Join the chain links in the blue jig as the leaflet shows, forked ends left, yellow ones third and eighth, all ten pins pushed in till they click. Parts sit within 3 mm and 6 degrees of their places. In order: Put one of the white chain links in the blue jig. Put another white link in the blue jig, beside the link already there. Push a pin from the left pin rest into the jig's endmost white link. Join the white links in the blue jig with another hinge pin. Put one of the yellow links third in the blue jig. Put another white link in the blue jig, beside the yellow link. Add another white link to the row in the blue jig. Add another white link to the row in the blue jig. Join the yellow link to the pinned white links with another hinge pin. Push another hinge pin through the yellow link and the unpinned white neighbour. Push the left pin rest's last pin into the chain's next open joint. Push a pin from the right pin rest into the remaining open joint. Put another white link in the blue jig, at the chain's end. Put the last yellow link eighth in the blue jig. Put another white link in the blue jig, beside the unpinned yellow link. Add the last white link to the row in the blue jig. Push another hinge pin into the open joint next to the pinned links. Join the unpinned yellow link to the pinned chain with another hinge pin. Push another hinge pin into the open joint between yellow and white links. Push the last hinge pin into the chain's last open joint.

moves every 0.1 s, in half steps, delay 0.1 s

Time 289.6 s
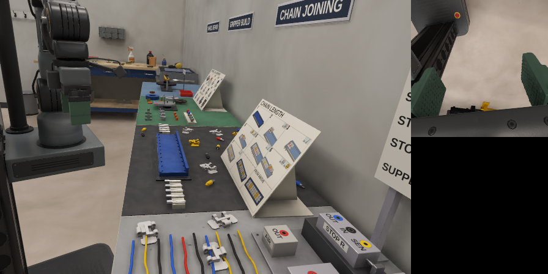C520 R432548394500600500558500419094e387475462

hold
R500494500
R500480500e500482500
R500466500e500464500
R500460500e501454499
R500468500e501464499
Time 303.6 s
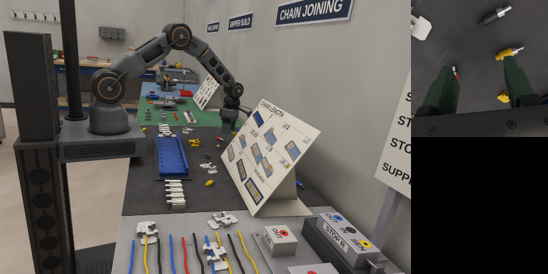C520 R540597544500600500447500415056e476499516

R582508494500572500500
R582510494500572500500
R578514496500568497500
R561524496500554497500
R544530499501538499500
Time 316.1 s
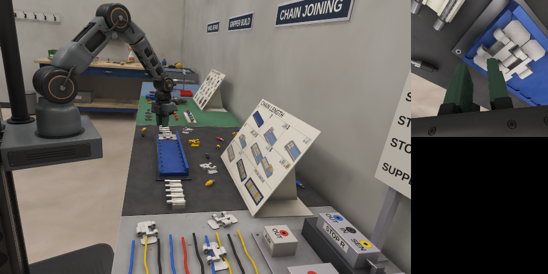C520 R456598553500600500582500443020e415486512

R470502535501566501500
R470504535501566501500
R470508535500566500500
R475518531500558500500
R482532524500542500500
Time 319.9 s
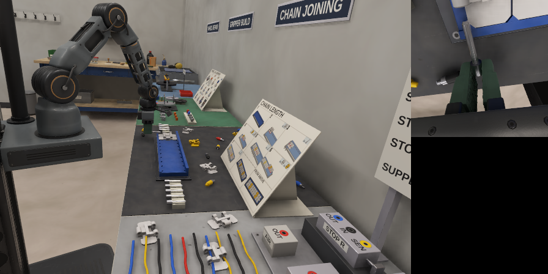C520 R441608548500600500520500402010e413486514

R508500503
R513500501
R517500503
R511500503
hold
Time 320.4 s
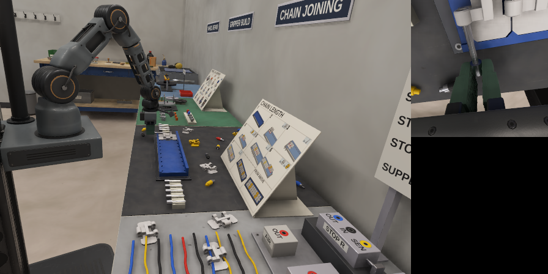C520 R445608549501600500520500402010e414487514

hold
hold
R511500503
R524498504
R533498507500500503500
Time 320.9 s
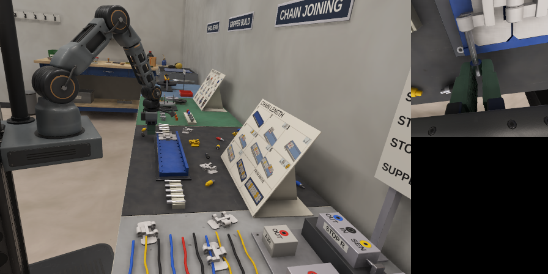C520 R446609549501600500520500402010e415488514

R533500507
R533500507
R533500507
R525500506
R517500506
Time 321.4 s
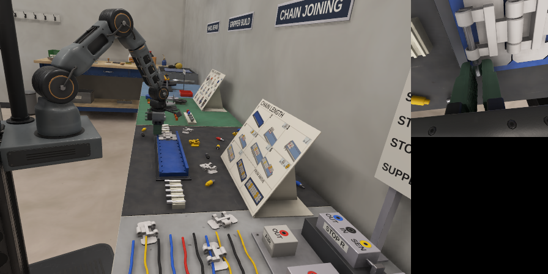C520 R453608551499600500520500402010e419490514

R501500501
R494500500
R493500499
hold
R499500499500500500500
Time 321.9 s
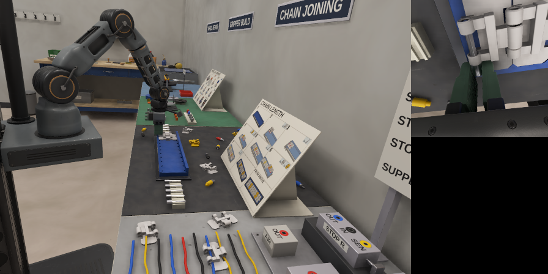C520 R453608551500600500520500402010e418490514

hold
hold
R500500500
R504500501500500500512
hold
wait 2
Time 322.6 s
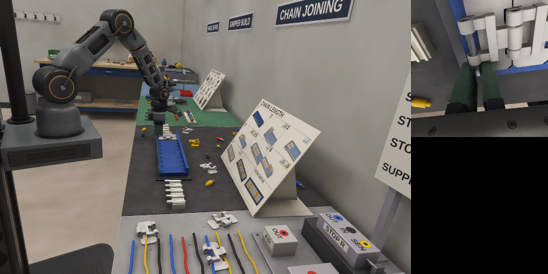C520 R453608551500600500520500402011e418490514

hold
hold
R499498499
R492484497
R483470503
R476472533
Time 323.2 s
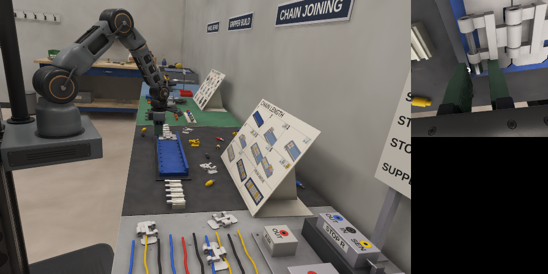C520 R452605551500600500520500402022e416488513

R473488564
R473500581
R476506581
R482506566
R487506547
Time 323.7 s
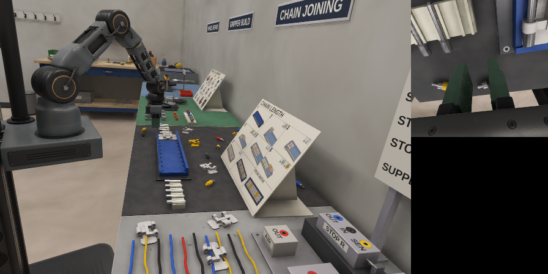C520 R446604568500600500520500402022e412492521

R493504524
hold
hold
hold
R513512504
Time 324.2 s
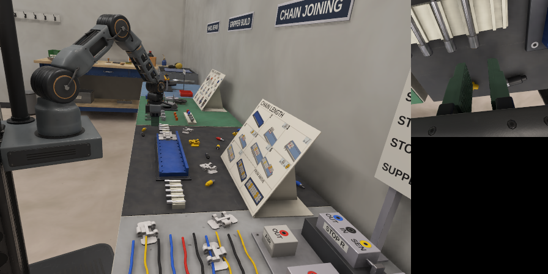C520 R445605573500600500520500402022e412494523

R523526506
R521536504
R511534503500500500478
R506520503
R503508500
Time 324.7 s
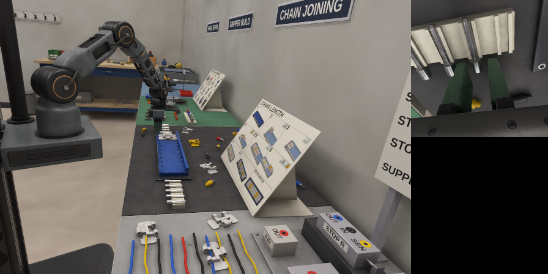C520 R449612574500600500520500402022e416500526

hold
hold
hold
hold
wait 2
R496476499
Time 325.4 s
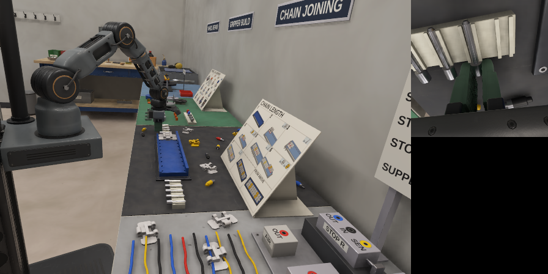C520 R449613574500600500520500402010e416500526

R492454492
R484450459
R483464424
R482482397
R480498390
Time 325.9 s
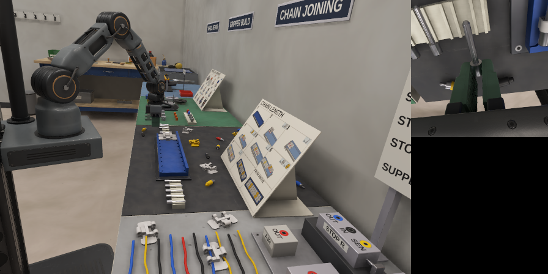C520 R445603563500600501520501402010e412487516

R484510397
R491518412
R503524438
R510526465
R514518486
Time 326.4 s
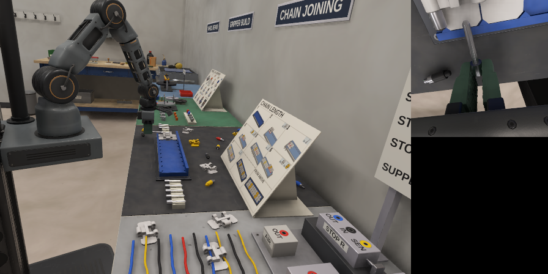C520 R443607540500600500520500402010e414484509

R514506497
R514500503
R516498504
R511500503
hold
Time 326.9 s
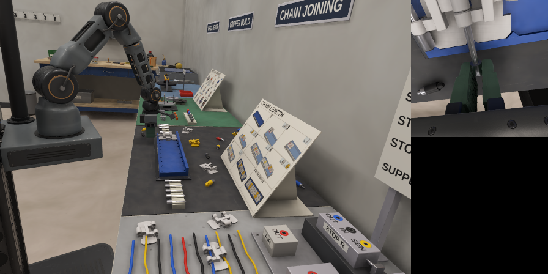C520 R447608540500600500520500402010e416485509

hold
hold
R511498503
R523498506500502500500
R530500507
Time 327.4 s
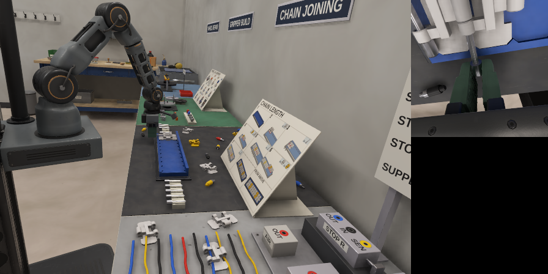C520 R449608540500600500520500402010e417486509

R531500508
R533500507
R533500507
R525500506
R516500504
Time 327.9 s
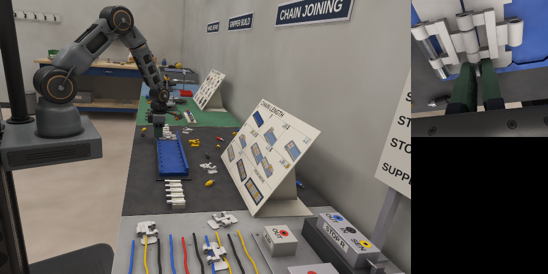C520 R455608541499600500519500402010e420488509

R501500501
R494500500
R493500499
hold
hold
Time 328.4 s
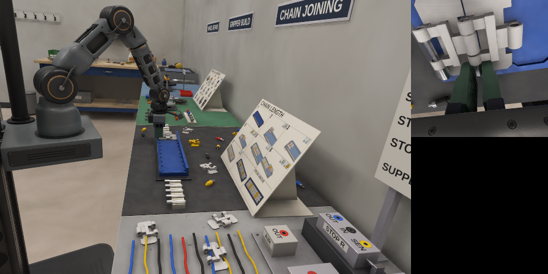C520 R455608541500600500519500402010e420488509

R500500500
R503500500499500501512
hold
R503500500
hold
hold
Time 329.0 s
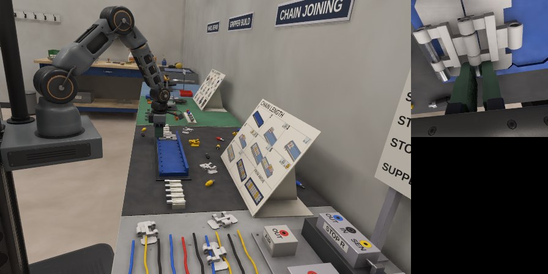C520 R455608541500600500520500402014e420488510

hold
R497496500
R492480497
R492464497501500499534
R530464501
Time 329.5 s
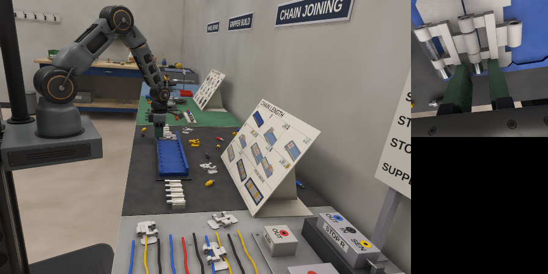C520 R454606541500600500520500402027e418485508

R575476507
R603488510499502501500
R609490513
R605494511
R598502510
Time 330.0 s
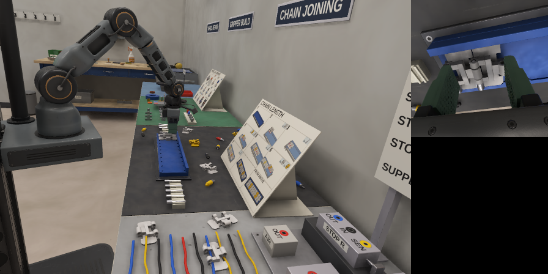C520 R476600543500600500519500402056e428493507

R574516506
R544524504
R520518503
hold
hold
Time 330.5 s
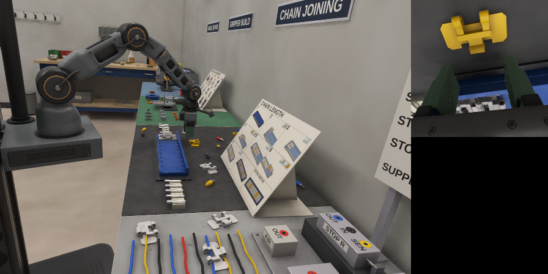C520 R490604544500600500519500402056e434501508

hold
hold
R514508503
R528518506
R537530508
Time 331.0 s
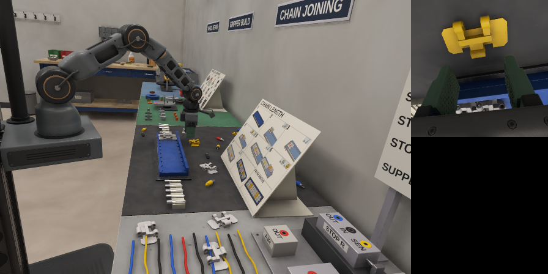C520 R493606545500600500519500402056e436504509

R534538508
R521538504
R510534501500500500460
R501520501500500500460
R501508501501500499460
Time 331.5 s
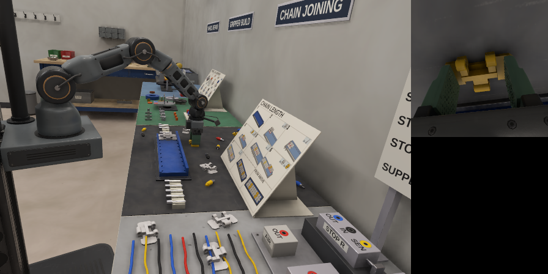C520 R498614546499600500519500402053e440513511

R500502500501500499460
R500500500500500500460
R500500500500500500490
R500500500500500500490
R499500499500500500490
R500500500
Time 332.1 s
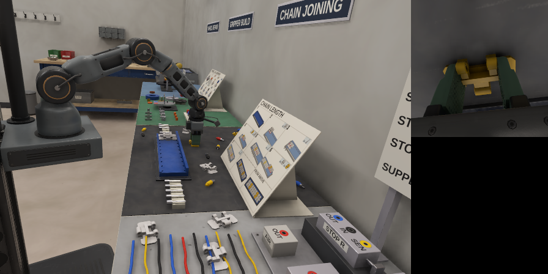C520 R498615546500600500519500402041e440513511

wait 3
R500474500
R499448499500498500500
R486430492500480500500
R473434482499460501500
R463450475500444500500
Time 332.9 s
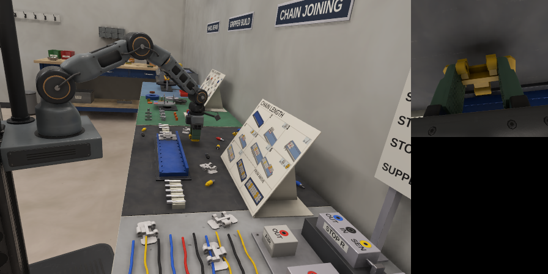C520 R496604545500600500529500404041e436503508

R458474472500436500500
R456488470499432501500
R456494470499432501500
R455496469500432500500
R453498470500430500500
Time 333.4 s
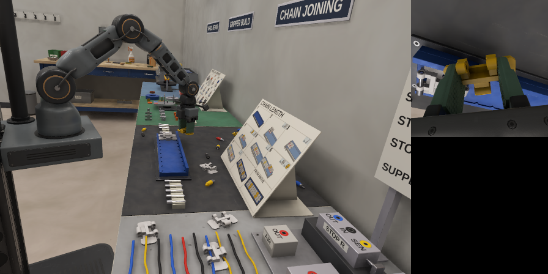C520 R483598537500600501582500442041e429491503

R453500470499430501500
R456502470499432501500
R456502470500430500500
R456506470500432500500
R465520476500446500500
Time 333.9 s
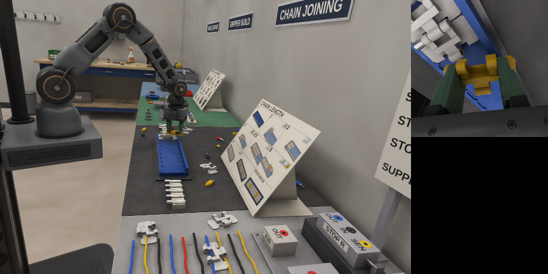C520 R472598530500600501600500496041e423485499

R476530484500462500500
R489522492499480501500
hold
R500500500
hold
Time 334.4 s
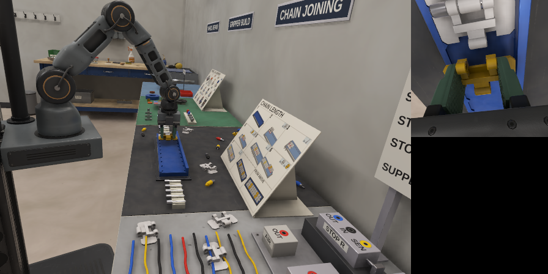C520 R468603527499600500598501520041e424485500

R500502500
R501510501501502499500
R503520503
R506520503501500499500
R507512504
R503508508
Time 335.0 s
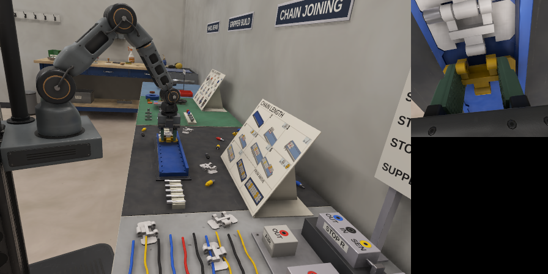C520 R469606527500600501598500520041e426488501

R500508514
R499508516
R499508513
R500508511
R500510511
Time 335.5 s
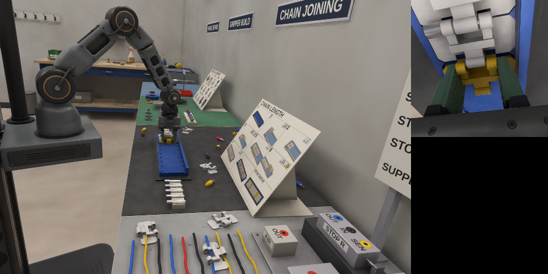C520 R468608530500600500598500520041e426489503

hold
hold
hold
R503504506501500499511
hold
hold
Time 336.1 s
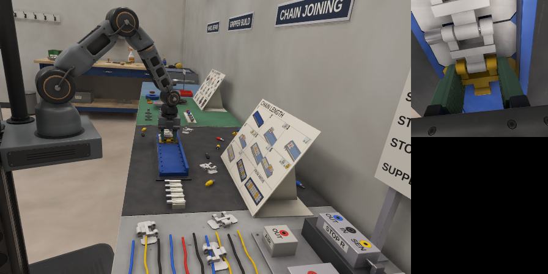C520 R468608530500600501598500520041e427489503

hold
hold
hold
R497490500
R497466500
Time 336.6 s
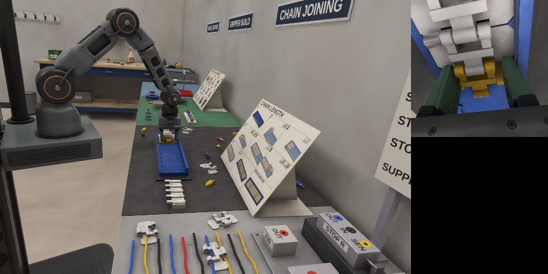C520 R468609531500600501598500520052e426489503

R507452518501490499503
R523454551500474497500
R534466582496460496500
R540480596496450496500
R544488603496446496500
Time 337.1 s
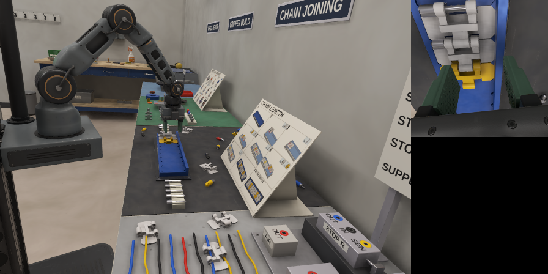C520 R475598546503600500589498546055e424490508

R544494603496446496500
R543500605494446494500
R544504606494444494500
R543508602496446496500
R540512596496450496500
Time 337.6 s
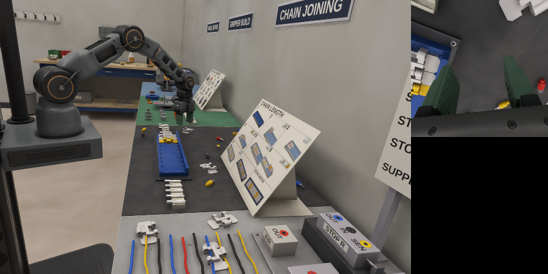C520 R487598574507600497556499583055e429510522

R535518583496458496500
R526526559497470497500
R514526534499482499500
R507514513
R504504504501498499500
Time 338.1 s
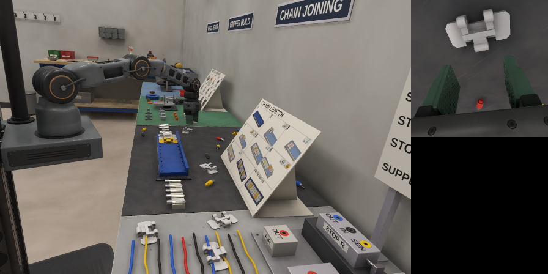C520 R492603588509599496534501594055e431532529

hold
hold
R487510504
R475520509
R469532511
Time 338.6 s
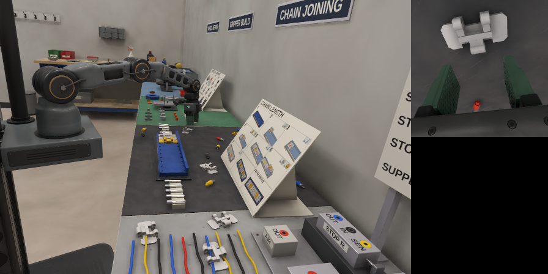C520 R491605588510599497533500594055e430531530

R473540510500498500500
R482540504
R493532501500500500460
R497520500500500500460
R499508501500500500460
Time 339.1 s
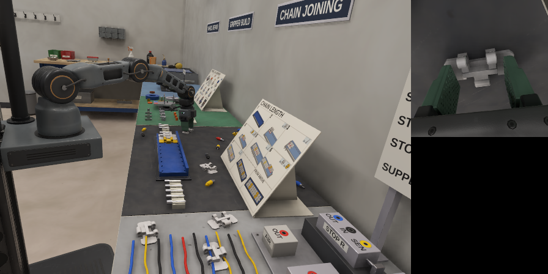C520 R486614590510599496533500594055e429534532

hold
R500500500500500500460
R501500499500500500460
R501500499500500500490
R500500500500500500490
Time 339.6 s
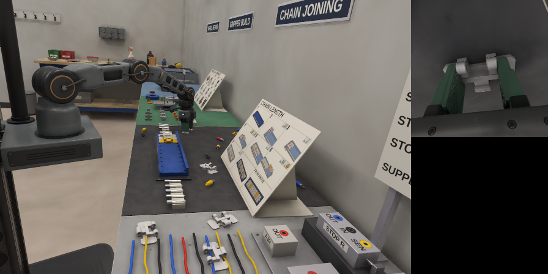C520 R486614590510599496533500594042e429534532

R500500500500500500490
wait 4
R500474500
R499448496500502500500
R494428477501510501500
R490428451501520501500
R484444417501532501500
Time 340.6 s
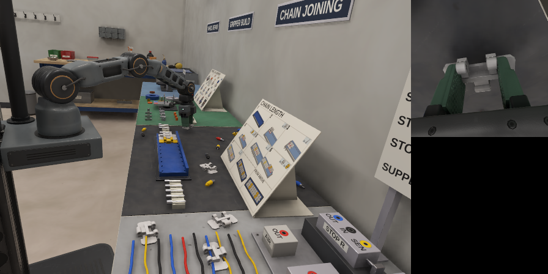C520 R485603587509599497537500593042e428519528

R479468391500544503500
R476486380499548501500
R476490380499548501500
R474494378499550501500
R474498378499550501500
